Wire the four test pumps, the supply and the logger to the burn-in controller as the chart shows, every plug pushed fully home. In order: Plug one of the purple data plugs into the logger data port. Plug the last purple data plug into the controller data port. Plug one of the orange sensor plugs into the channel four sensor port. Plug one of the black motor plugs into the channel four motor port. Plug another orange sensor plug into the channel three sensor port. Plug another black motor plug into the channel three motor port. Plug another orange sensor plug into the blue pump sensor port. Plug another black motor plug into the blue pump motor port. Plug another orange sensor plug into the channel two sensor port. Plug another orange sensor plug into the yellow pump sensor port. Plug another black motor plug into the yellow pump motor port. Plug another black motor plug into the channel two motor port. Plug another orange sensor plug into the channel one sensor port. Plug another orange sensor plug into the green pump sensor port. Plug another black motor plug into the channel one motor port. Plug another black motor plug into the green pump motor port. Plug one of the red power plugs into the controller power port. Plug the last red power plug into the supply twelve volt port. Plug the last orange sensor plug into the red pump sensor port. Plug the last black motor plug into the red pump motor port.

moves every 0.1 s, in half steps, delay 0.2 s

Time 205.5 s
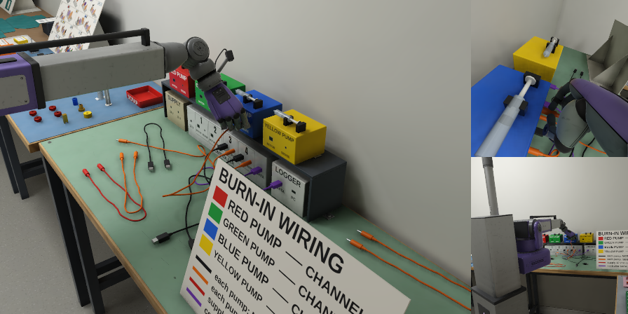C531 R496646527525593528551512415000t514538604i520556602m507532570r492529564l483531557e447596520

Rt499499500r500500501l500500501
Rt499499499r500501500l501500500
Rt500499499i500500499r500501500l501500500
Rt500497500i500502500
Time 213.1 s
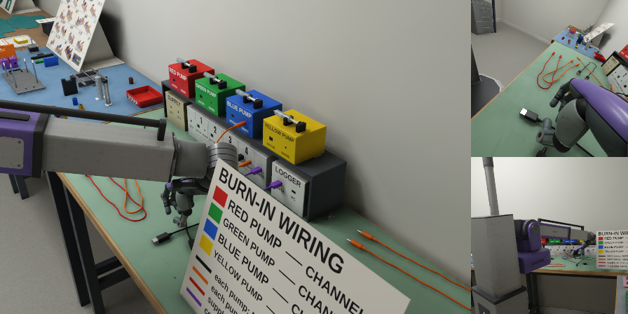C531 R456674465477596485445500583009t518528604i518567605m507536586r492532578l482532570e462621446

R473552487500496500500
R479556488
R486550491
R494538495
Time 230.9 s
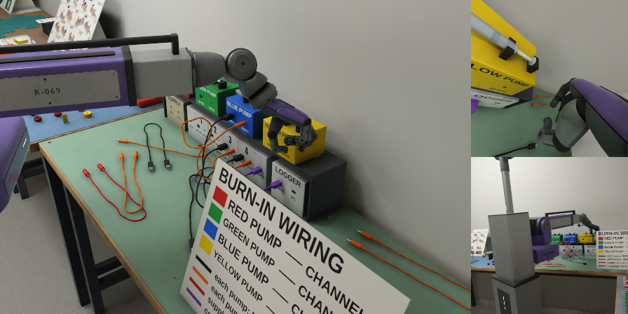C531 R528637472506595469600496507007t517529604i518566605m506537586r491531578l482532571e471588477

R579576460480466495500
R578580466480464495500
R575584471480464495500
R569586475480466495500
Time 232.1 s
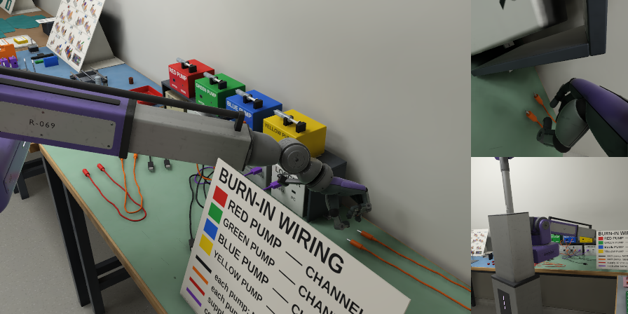C531 R560674457532582452584500555007t517529604i518566605m506537586r491531578l482532571e499624461

hold
R499496502
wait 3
R507516486
R515534474500502500500
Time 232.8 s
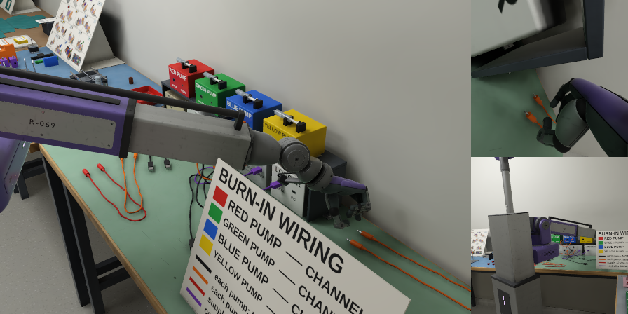C531 R560673458532582452584500555007t517529604i518566605m506537586r491531578l482532571e499623461

R520550467
R517554473500502500500
R511550481
R504536491
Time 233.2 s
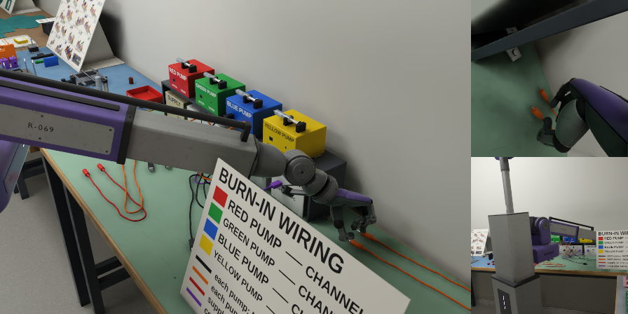C531 R563681453531582452584500554007t517529604i518566605m506537586r491531578l482532571e502629458

R499520497
hold
Rt500503500i500497501
Rt500505500
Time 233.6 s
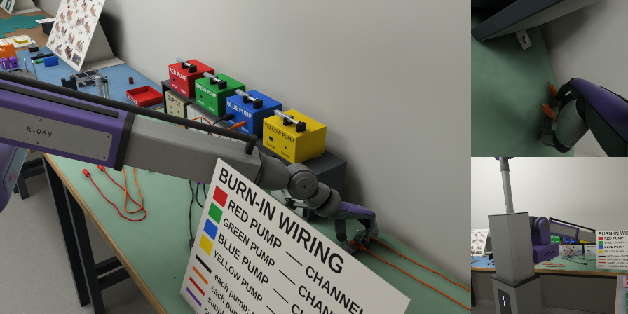C531 R565686452531582452584499554007t517529604i518566604m506537586r491531578l482532571e504635456

hold
Ri500496500
hold
Rt500501500
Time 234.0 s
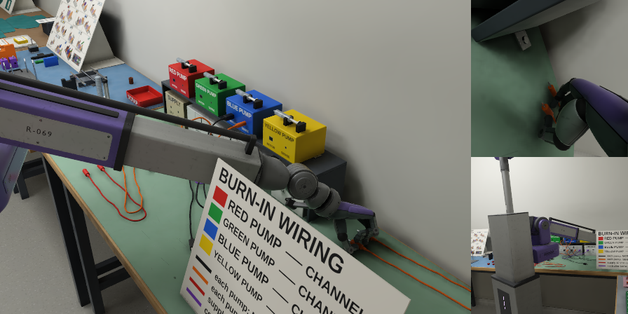C531 R565686452532582452584499554002t517534604i518565605m506537586r491531578l482532571e504635456

Rt500502501i500496500
hold
Rt501502500i501496500
Rt501502499i501495499
Ri500499500
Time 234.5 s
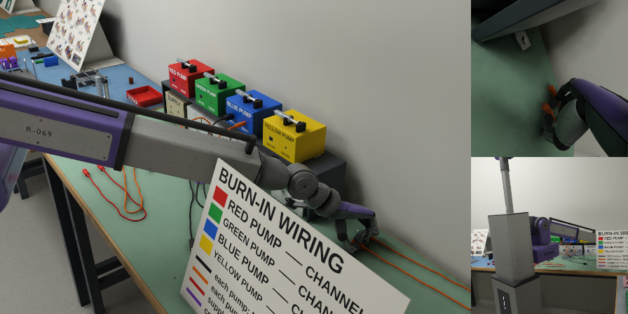C531 R565686452532582452584499554000t517536605i518565605m506537586r491531578l482532571e504635456

Rt500502500
Ri500500501
hold
Rt500501500
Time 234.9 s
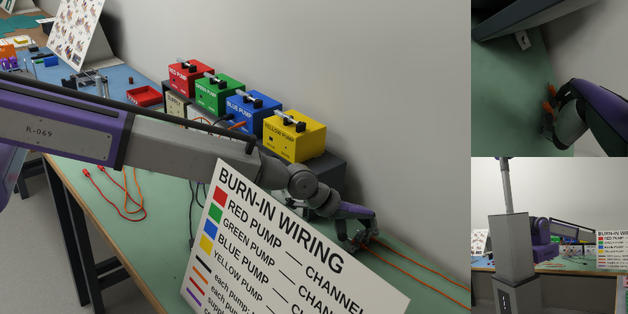C531 R565686452532582452584499554000t518538604i518565605m506537586r491531578l482532571e504635456

R496508498t500501500
hold
Rt500501500
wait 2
Rt500499499i500497499m500499499l500500499
Rt500503497i501493497m500498496r500499496l501499497
Rt501505496i502490496l502499496
Ri502491496m500498496r500499496l502499496
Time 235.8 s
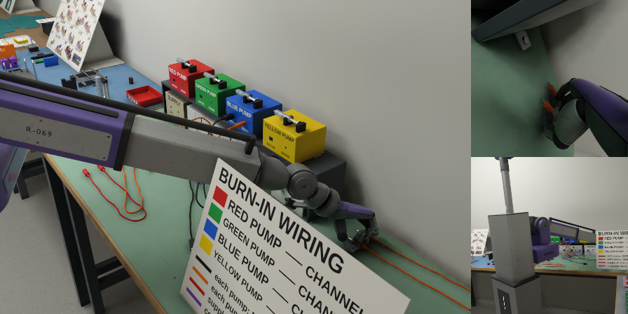C531 R565686452532582452584499554000t518539604i518565605m506536586r491531578l482532570e504635456

Rm500498496r500499496l502500496
Rt500504498m500499496r500499496l501499496
Ri501493498m500499496r500499496l501499496
Rt501505497m500499496r500499496l501499496
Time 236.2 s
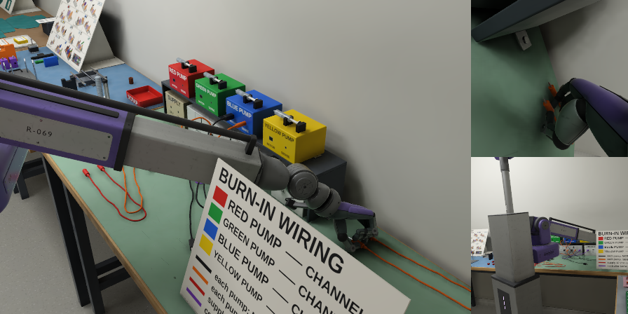C531 R565686452531582452584499554000t518540602i518563603m507534581r492530574l483531565e504635456

Rm500499496r500499496
Rm500499496r500499496
Rm500499496r500499496l500501499
Rm500500496r500500496l500501499
R496504498i501492497l500501499
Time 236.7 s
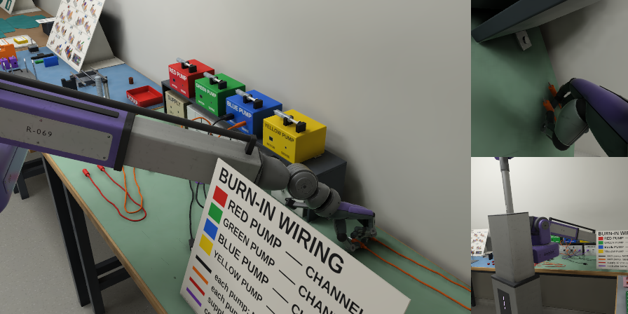C531 R565686452531582452584499554000t518541602i518563603m507532572r492528567l484530558e504635456

R498502499
Rm500500498r500500497l500501499
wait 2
R498500499t501508496i502491497r500501498
R500500500i502491496
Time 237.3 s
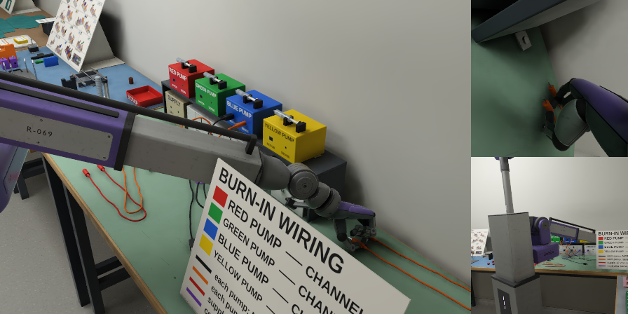C531 R565686452531582452584499554000t518540602i518562603m507532570r492528564l483531556e504635456

Rt501509495
Ri501491496
hold
hold
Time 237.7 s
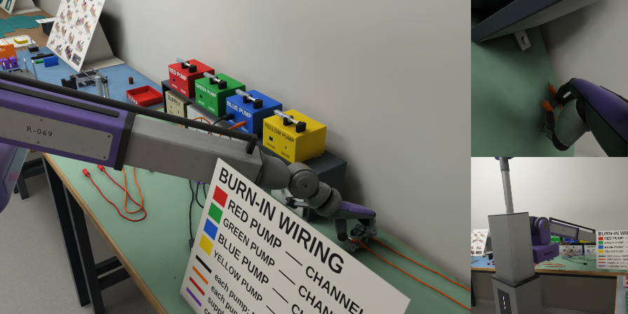C531 R565686452531582452584500554000t518540603i519561603m507532569r492529564l483531556e504635457

hold
R491480496500502500500
R477460493500504500500
R449446491498512499500t501507496i501493497
R421448494499522502500t501504498i501497499
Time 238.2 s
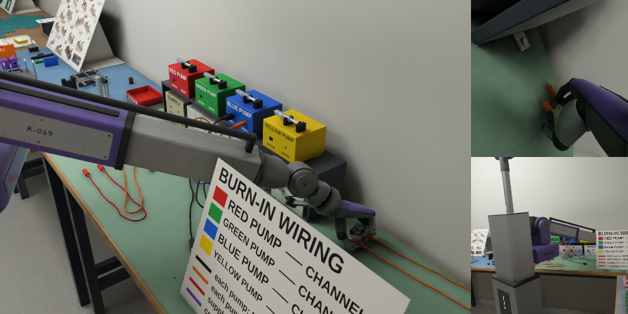C531 R564684452531582452585500553000t518540603i519561604m507532569r492529564l483531556e504634457

R402458496502530501500
R393472498506532501500i501496498
R387484500511528501500t500506496i500495497
R387488504514524502500i501494497
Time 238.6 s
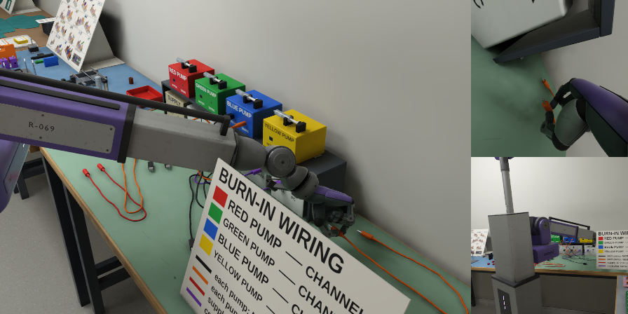C531 R548676451523583448592500540000t518540603i519562604m507532569r492529564l483531556e491625459

R393494525516524503500t500508495i501493496
R403502547515524505500t501508495i501492496
R416514566515524505500
R427524576517522506500t502509495
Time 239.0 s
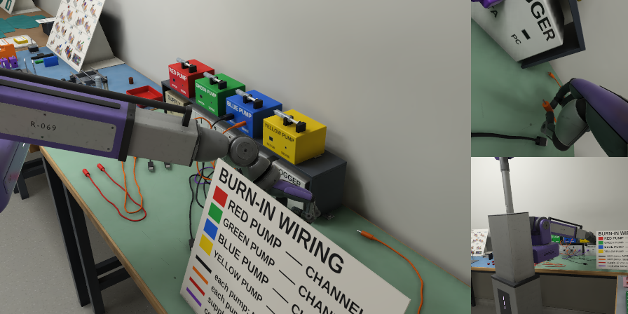C531 R527674454514588454597497524000t517540603i518561604m507532569r492529564l483531556e472622462

R441538578517520506500
R454546573513514506500
R473544558507508503500
R487538538505504503500t501507496i501494497
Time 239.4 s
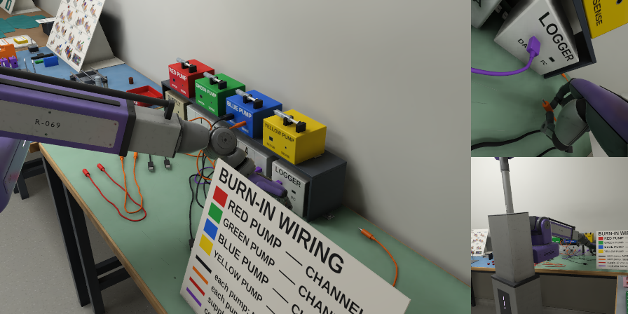C531 R513680468505592462600499509000t518540603i518561604m507532569r492529564l483531556e461623473

R497522516t500502499i500498499r500500499
Rt500499500i500501500r500499500
R498500499r499500500
Rt500499500i500501500r500501500
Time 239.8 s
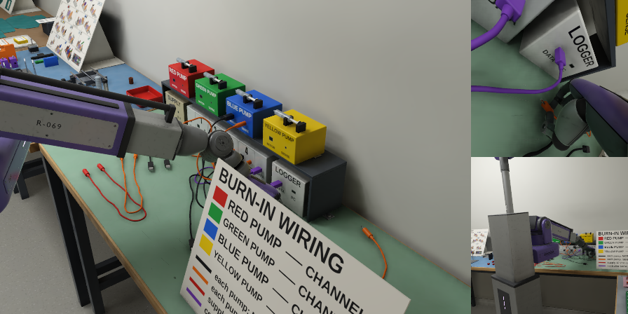C531 R511686475503593464600500506000t518540603i518562604m507532569r492529564l483531556e460629480

Rt500499500
Rt500496501i499503500m500500501
Rt500496500i499504500
hold
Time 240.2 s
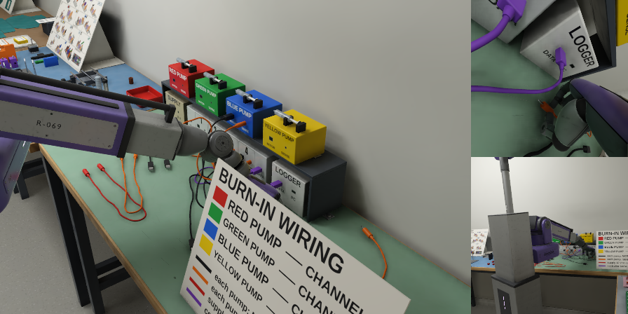C531 R510686476503593465600500507000t518538603i518563604m507532569r493529564l483531556e459629480

Ri500501501r500499500
Ri500499500
hold
Ri500499500
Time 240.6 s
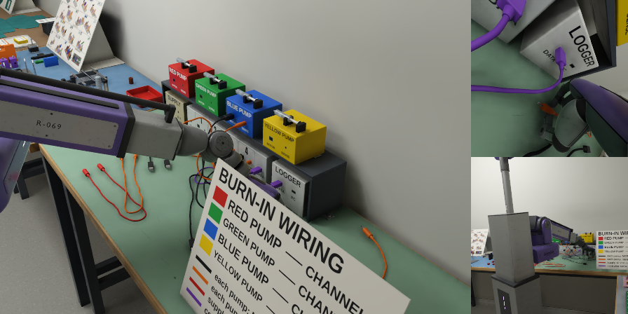C531 R510686475503593465600500507000t518535603i518567605m507532570r493529565l483531556e459629480

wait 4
R499500497
hold
hold
R500476491i500501500
R502450481498498499500t500498500m500500503r499500502l500500502
R513426462496492498500t500496500m500502509r499500505l499500505
R527416448495486496500t500496501m500502509r499502509l499500507
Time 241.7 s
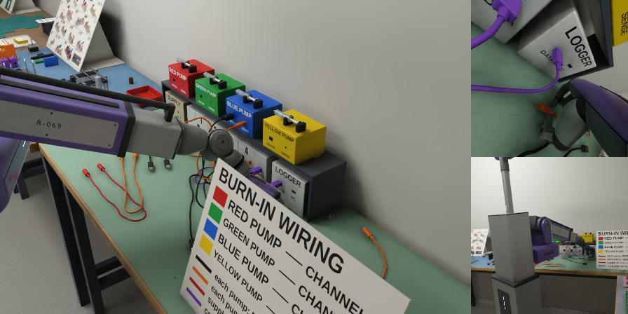C531 R511684474503593464600500507000t518534603i518566605m507532570r493529565l483531556e459628480

R542414438495482496500t500497501l500501509
R555416440494478493500t500498500m500501503r500502507l500501507
R569424447492476494500t500498500i500500501m500501503r500501503l500501504
R583432460489476495500m500501503r500501503l500501502
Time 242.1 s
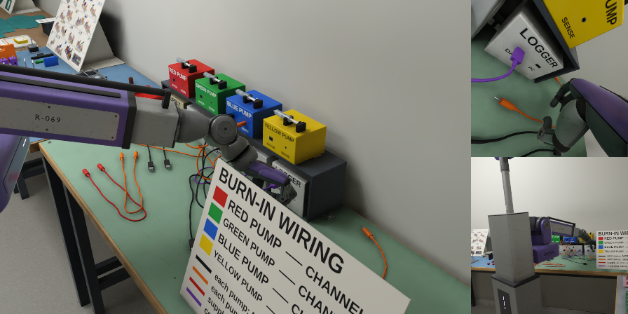C531 R517668465508592462599498517005t518530604i518567605m507534580r492530574l482532565e461616471

R597448482484478497500m500501503l500500503
R607466502481478498500m499501503l500500503
R609498518478476499500m499501503
R605524521478474499500m500501503
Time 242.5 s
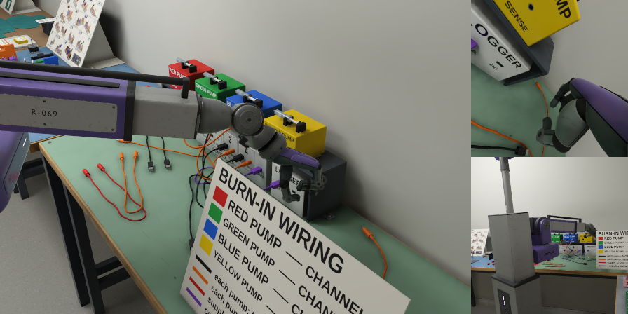C531 R535656458517589457595498532007t518529604i518567606m507535583r492532578l482532569e474606464

R592550506486468498500
R582564490495462497500
R574570480502462496500
R570568482505464498500
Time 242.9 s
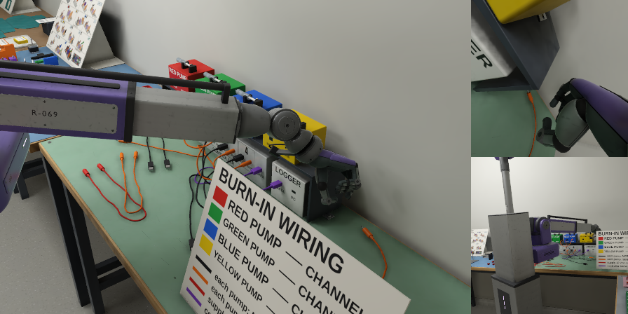C531 R555661461526583450587503550008t518529604i518567606m507536586r492532578l482532570e493611466

R557552496505476498500
R542534509504486500500
R520514509503494499500
R505504503
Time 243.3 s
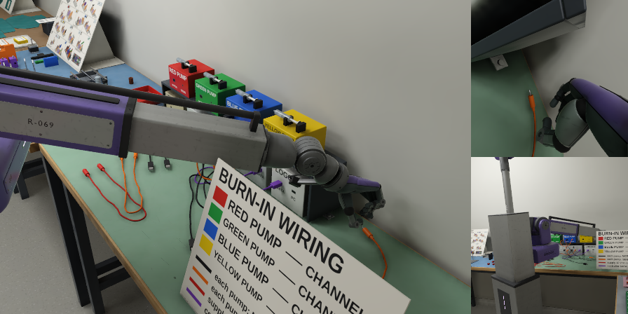C531 R570674460536584459574501567008t518529604i518567606m507536586r492532578l482532570e509623457

hold
hold
hold
R504516502
R509532504
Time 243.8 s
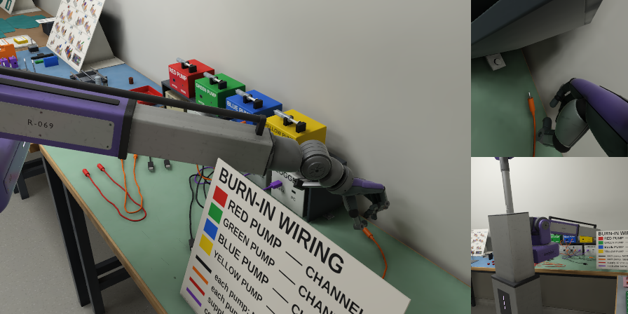C531 R571675460537584460573500568008t518529604i518567606m507536586r492532578l482532570e510624457

R511544505
R507544503
R504538502
R500530500
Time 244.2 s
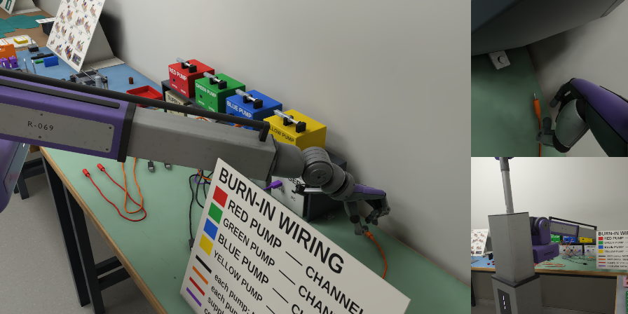C531 R573681461537584460573500568008t518529604i518567606m507536586r492532578l482532570e512631458

R500514500
R498504499
hold
Rt500503500i501497500
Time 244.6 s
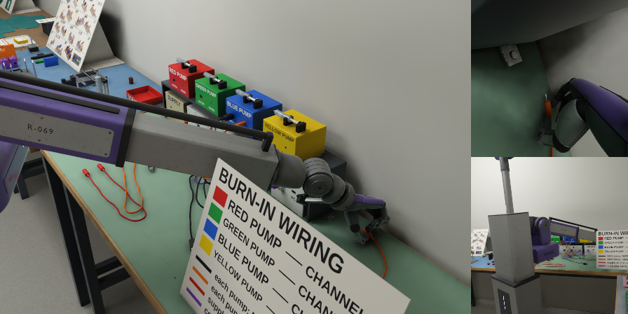C531 R573686461537584460573500568008t518529604i518567605m507536586r492532578l482532570e512634458

Rt500505500i501495500
hold
Ri501495499
Rt500502500i501495499
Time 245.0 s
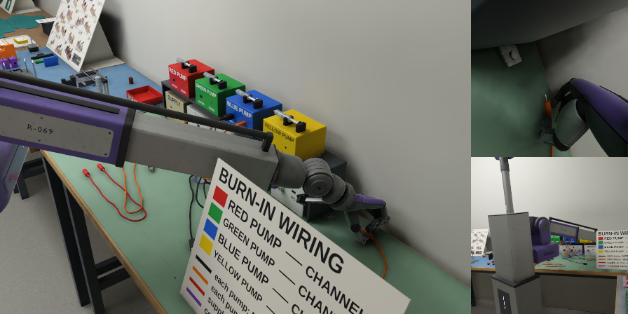C531 R573686462537584460573499568004t518532604i518566605m507536586r492532578l482532570e512635458

Ri501495499
Rt500502500i501495499
Rt500502500
Rt500501500i500499500
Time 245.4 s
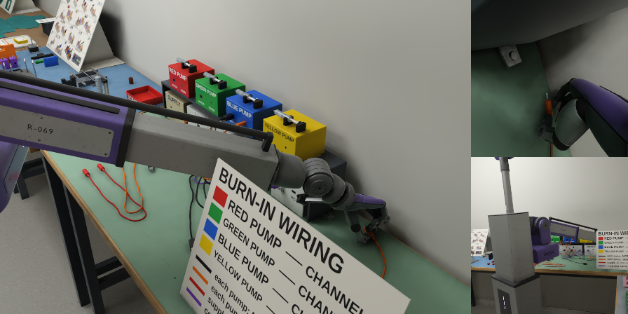C531 R573686462537584460573499568000t518534604i518563605m507536586r492532578l482532570e512635458

Rt500501498i500497498m500500499r500499498
Rt500504497i501493497m500498496r500499496l501499497
Rt501507496i502491496l502499496
Rt501506497m500498496r500499496
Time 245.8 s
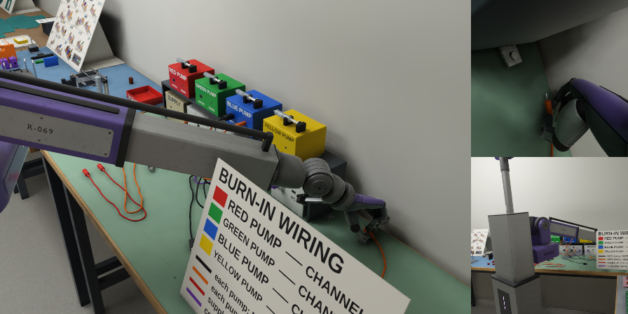C531 R573686462537584460573500568000t518536603i518562604m507536586r492531578l482532570e512635458

Rt501508496i501493497m500498496r500499496l502500496
Rt501509496m500499496r500499496l501499496
Rm500499496r500499496l501499496
Rm500499496r500499496l501499496
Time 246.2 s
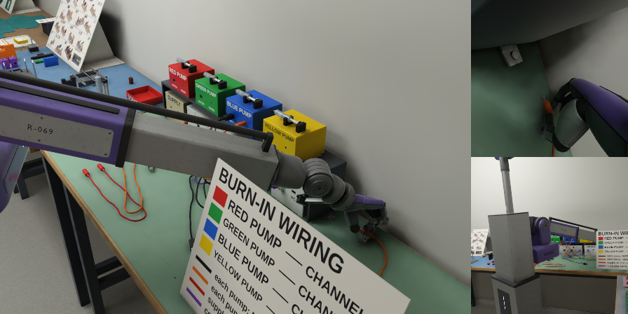C531 R573686461537584460573500568000t517537603i519558602m507533580r492530573l483531564e512635458

Rm500499496r500499496
Rm500499496r500499496l500500498
R497498496m500499496r500499496
R485482489500502500500
R470460484499504502500t502508495m500500497r500500496l500501499
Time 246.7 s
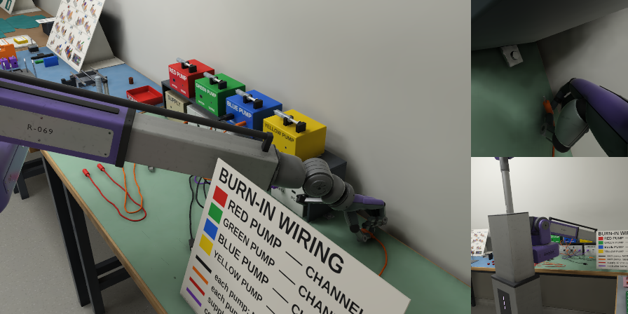C531 R573686461537584460573500568000t517537604i519559603m507532574r492528568l484530559e512635458

R451440486494514504500t502506496i501496499
R442430492490526506500t501504497i500499501m500501498
R437434497490536506500m500501500r500501498
R436442494495540506500t500505496i500497499
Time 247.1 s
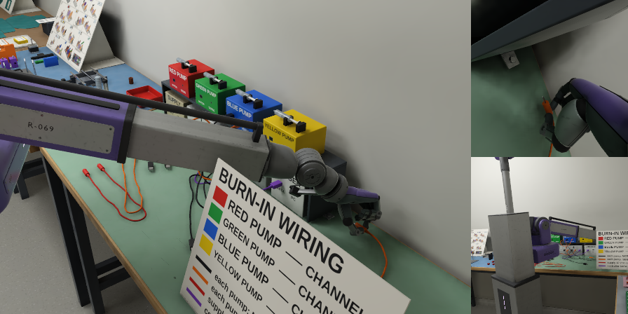C531 R566679459533584456577503563000t518537604i519558603m507532571r492528565l483531557e508629458

R423468477505536503500t500505498i501494496
R405494462516532499500t500504499i501493496m500500499l501500500
R393524469523528498500t499497503i500500501m499504516r499502514l499502514
R397544493524524500500t499499503i500498501
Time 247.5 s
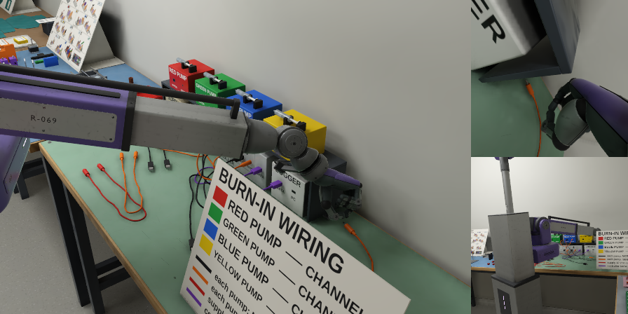C531 R552670456519584450590505543000t518542601i520555602m507533571r492529564l483531557e497618464

R409558523522518504500t499501502
R438548533518512504500t500503501
R471524524t501500500
R492506507t501500499i501497498m500499498r500500497l501499498
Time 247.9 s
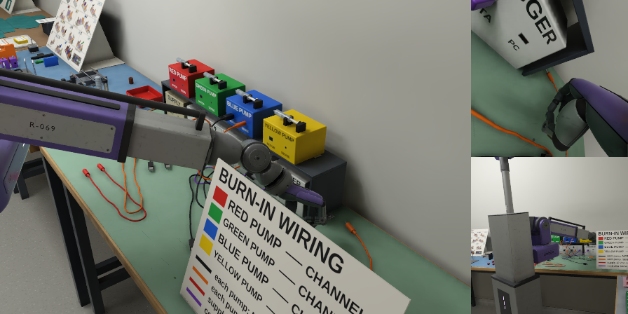C531 R533679457512592461596500529000t517541604i520554603m506536586r492531578l482532570e479623461

Rm500498496r500499496l501499496
R501498498t500501499m500499497r500499497l501500497
R515488496500498500500t500500499i500500499l501500499
R536478490500492500500t500501500i500501500m500501502r500500501l500500502
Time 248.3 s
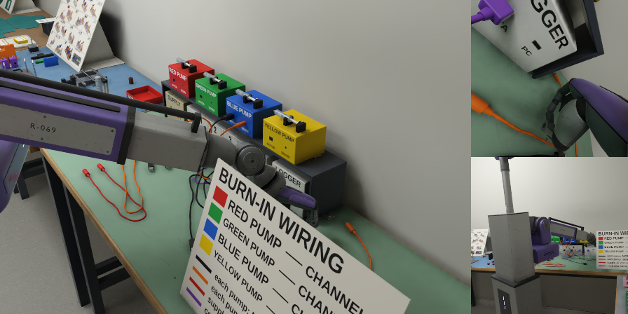C531 R531681459511593464596500528000t518541604i520553603m506535583r492531576l482532568e476625462

R564470491499486502500t500497500i499506501m500501504r500501502l500501502
R586468496499480502500t500493502i498509502r500501502l500501502
R592474517497476501500t500490501i498511502m500501502l500501502
R585486536497472501500t500491500i499508501
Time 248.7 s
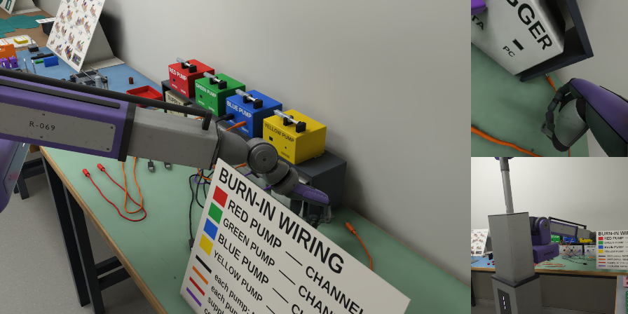C531 R540677458512593464594501534000t518539603i520557603m506536586r492531577l482532569e482623460

R570502531502470501500i499505501
R553512505510470502500l500500501
R541514497513478502500
R537510506511488501500
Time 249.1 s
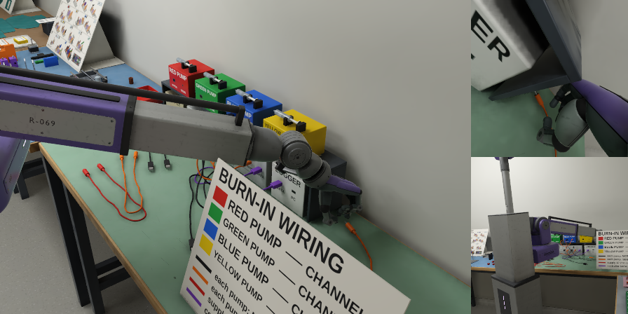C531 R556676463517593467586502551007t518529604i518566605m506536587r492531578l482533570e499621461

R525504512
R510500507502498501500
hold
hold
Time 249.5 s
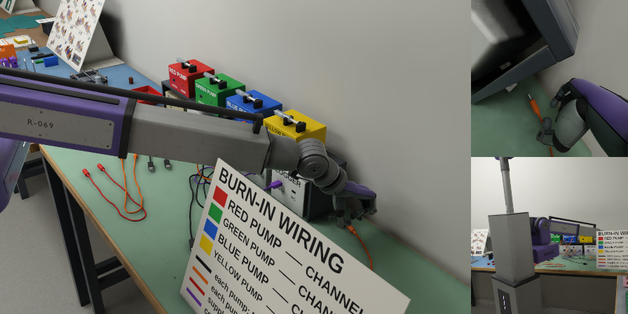C531 R563678464519595473582500558008t518529604i518567605m506537587r492531578l482532570e508623457

hold
hold
R500512504501498498500
R500524509501496498500
R501534512
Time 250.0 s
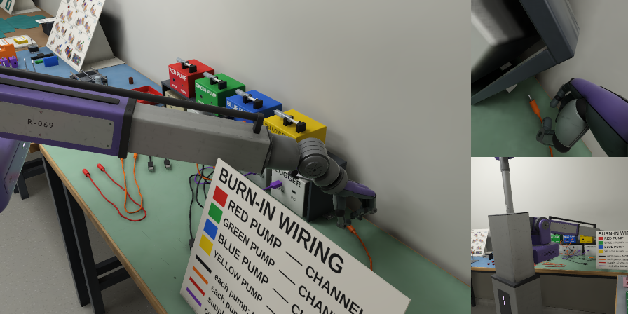C531 R563678464519595473581500558008t518529604i518567605m506537587r492531578l482532570e508623457

R501536507500498500500
R500532504
R499522502
R498512499
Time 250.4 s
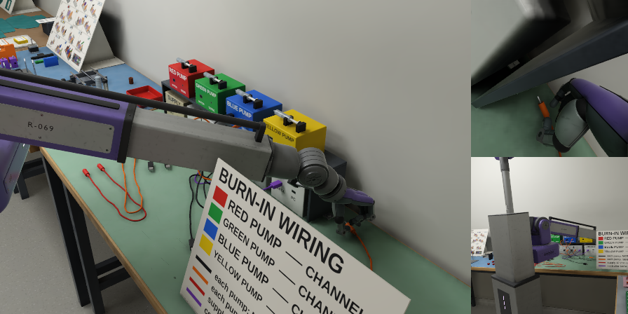C531 R563685466520595474580500560008t518529604i518567605m506537587r492531578l482532570e509629458

hold
hold
Rt500503500i500497500
Rt500505500i501496500
hold
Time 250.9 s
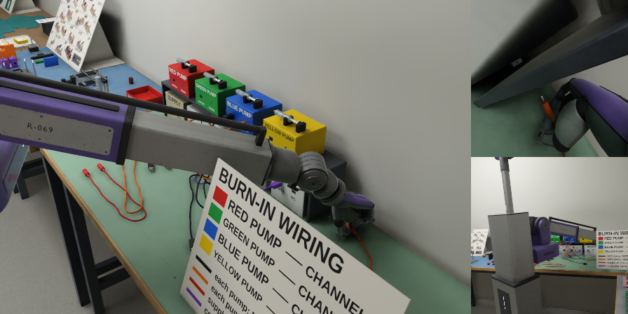C531 R564687467520595474580499560008t518529604i518566604m506537587r492531578l482532570e509631458

hold
Rt500502500i501496500
Ri500496500
Rt500502500
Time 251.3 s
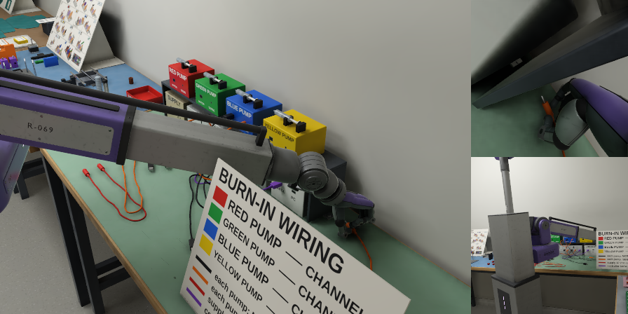C531 R564687467520595474580499560002t518533604i518565604m506536587r492531578l482532570e509631458

Rt500502500i500496500
Rt500502500
Rt500502500
Rt500499499i500499500
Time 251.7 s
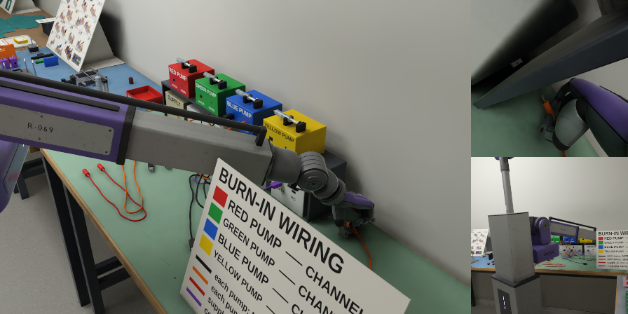C531 R564687467520595474580499560000t518536604i518562604m506536587r492531578l482532570e509631458

Rt501502498i501496499m500499497r500499497l501500498
Rt501506496i501493497m500498496r500499496l502499496
Rt501507496i502492496m500498496r500499496
Rt500508496i501492497m500498496r500499496l502499496
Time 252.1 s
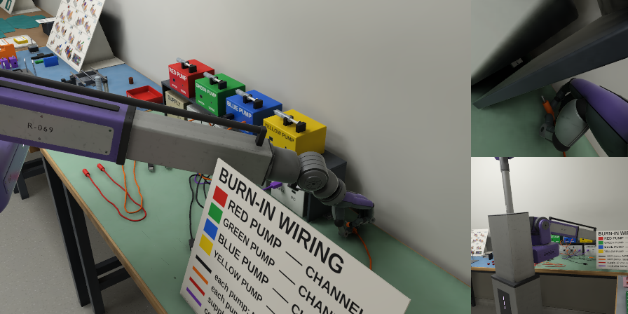C531 R564687467520595474580499560000t518536603i518562604m506536586r492531578l482532570e509631458

Rt501508496i501494498m500498496r500499496l501499496
Rm500499496r500499496l501499496
Rm500499496r500499496l501499496
Rm500499496r500499496l501500496
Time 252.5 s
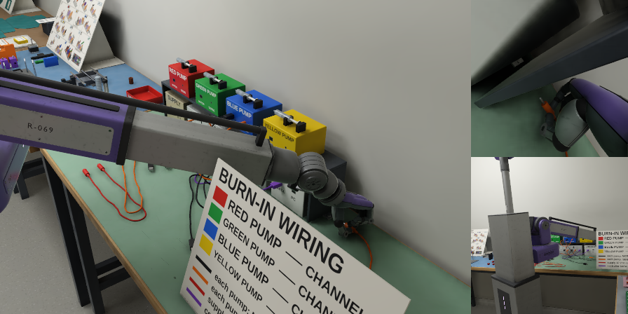C531 R563687467520595474580500560000t517537603i519559602m506534581r492530573l483531564e509631458

Rm500499496r500499496
Rm500499496r500499496
Rt501509495i501494498m500499496r500500496l500501498
R495494496i501493498m500500497
R490484493t501510494i501492497m500500497r500500497
